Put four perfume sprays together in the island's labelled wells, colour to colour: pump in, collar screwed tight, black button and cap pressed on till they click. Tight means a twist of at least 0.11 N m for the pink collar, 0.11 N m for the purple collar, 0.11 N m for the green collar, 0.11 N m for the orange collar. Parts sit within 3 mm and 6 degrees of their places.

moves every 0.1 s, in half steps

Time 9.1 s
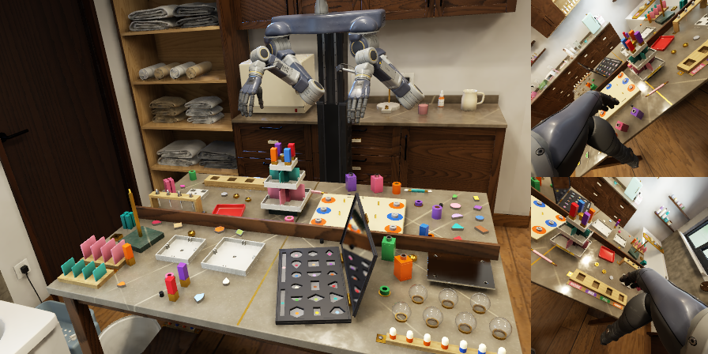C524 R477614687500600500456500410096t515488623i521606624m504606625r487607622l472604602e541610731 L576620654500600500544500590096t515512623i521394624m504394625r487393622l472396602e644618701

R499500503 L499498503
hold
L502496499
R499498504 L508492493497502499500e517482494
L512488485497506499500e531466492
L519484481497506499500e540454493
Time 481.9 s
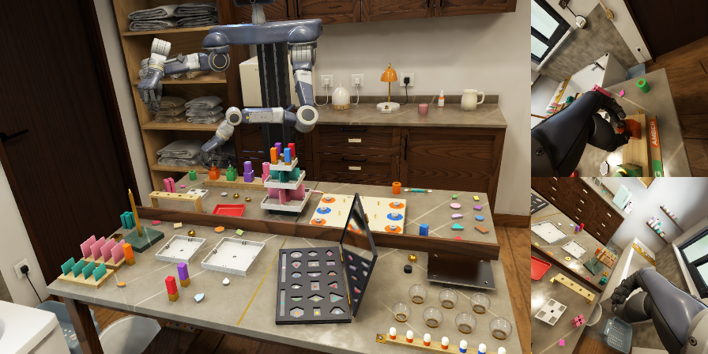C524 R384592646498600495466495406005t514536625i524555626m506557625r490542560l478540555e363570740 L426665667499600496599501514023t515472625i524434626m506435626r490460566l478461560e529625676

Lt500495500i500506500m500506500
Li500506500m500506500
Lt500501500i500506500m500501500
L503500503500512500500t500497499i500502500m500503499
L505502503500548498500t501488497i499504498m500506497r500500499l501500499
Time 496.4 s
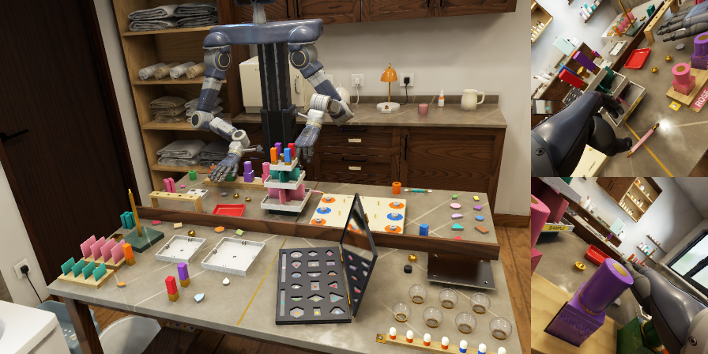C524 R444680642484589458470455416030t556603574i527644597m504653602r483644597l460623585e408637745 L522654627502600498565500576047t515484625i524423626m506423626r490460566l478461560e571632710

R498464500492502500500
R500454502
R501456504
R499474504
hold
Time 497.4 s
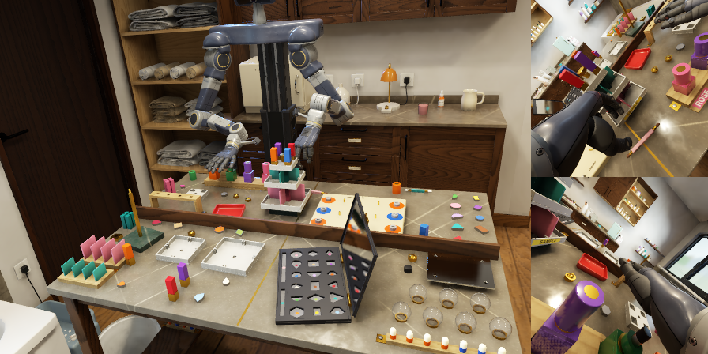C524 R442670642484588455472452417030t556603574i527644597m504653602r483644597l460623585e406637747 L522654627502600498565500576047t515484625i524423626m506423626r490460566l478461560e571632711

R442490525500484500500
R433496529500480500500
R439504528500482500500
R458510522502488498500
R480506511502494498500
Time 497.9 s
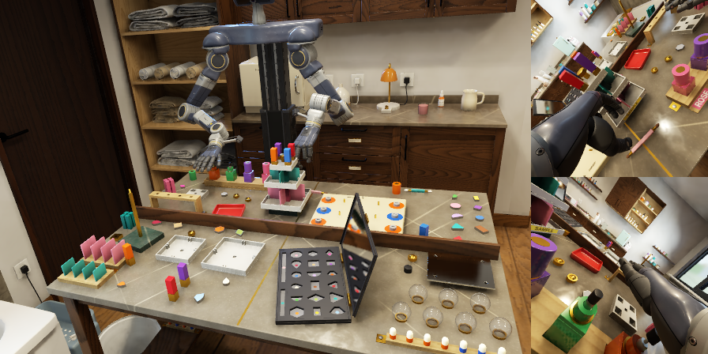C524 R428671648492588453484453413030t556603574i527644597m504653602r483644597l460623585e391630759 L521654627502600498565500576047t515484625i524423626m506423626r490460566l478461560e571632711

hold
R500500502
hold
R500502502
R501512504
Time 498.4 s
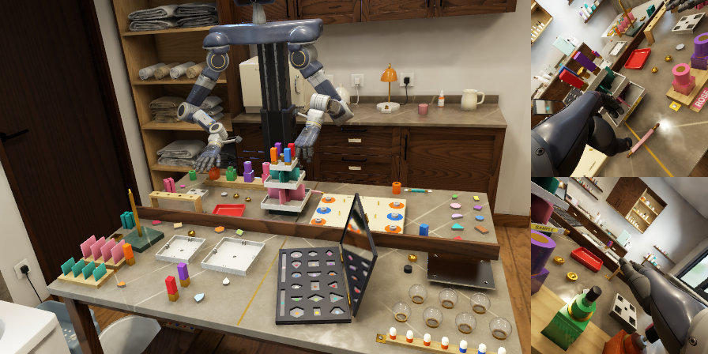C524 R428671648492588454484453413030t556603574i527644597m504653602r483644597l460623585e391629759 L522654627502600498565500576047t515484625i524423626m506423626r490460566l478461560e571632711

R501522504e504504499
R501526504
R501522504
R501516504
R498514502
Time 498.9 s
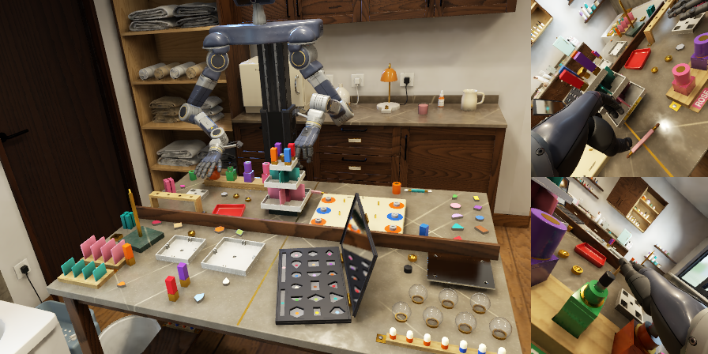C524 R428677649492588454484453413030t556603574i527644597m504653602r483644597l460623585e392631760 L522654627502600498565500576047t515484625i524423626m506423626r490460566l478461560e571632710

R498514500498500500500
R498518500496500501500
R496522501496500501500
R496526501494500501500
R494530499
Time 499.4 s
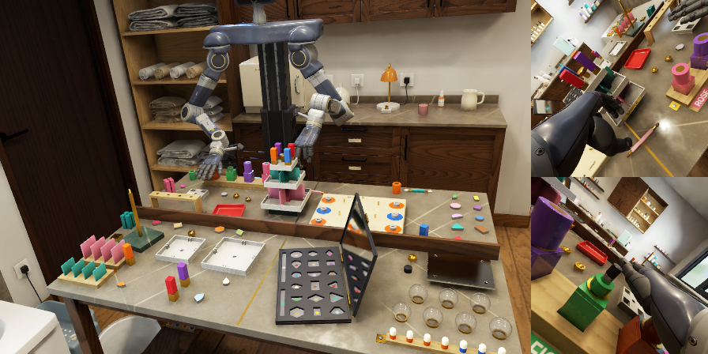C524 R428680649491588453485452413030t556603574i527644597m504653602r483644597l460623585e394632760 L522654627502600498565501576047t515484625i524423626m506423626r490460566l478461560e571632710

R493530497492500500500
R491530498
R493528497
R496516499493506489500
R498502500497506488500
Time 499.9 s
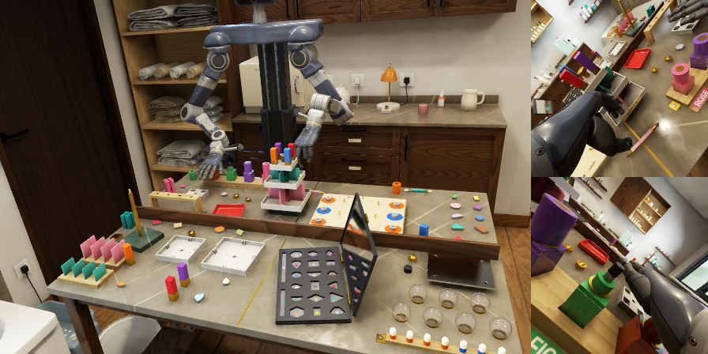C524 R428680649489588454487453413030t556603574i527644597m504653602r483644597l460623585e394632760 L522654627502600498565501576047t515484625i524423626m506423626r490460566l478461560e571632710

R498482498496504493500
R498462498
R498454502493500497500
R501458504
R500474502
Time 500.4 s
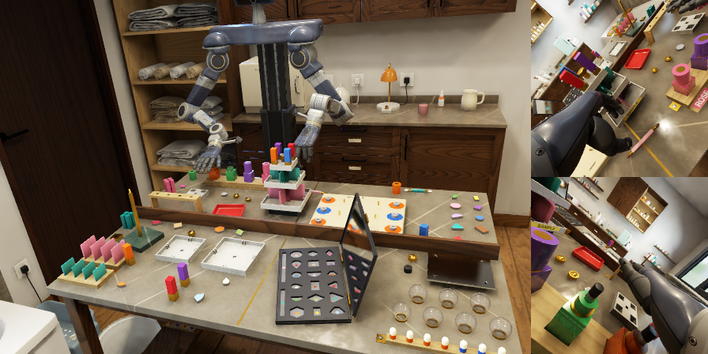C524 R428671649492588454484453413030t556603574i527644597m504653602r483644597l460623585e391630760 L522654627502600498565500576047t515484625i524423626m506423626r490460566l478461560e571632710

R500490502
hold
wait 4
R500500502
hold
hold
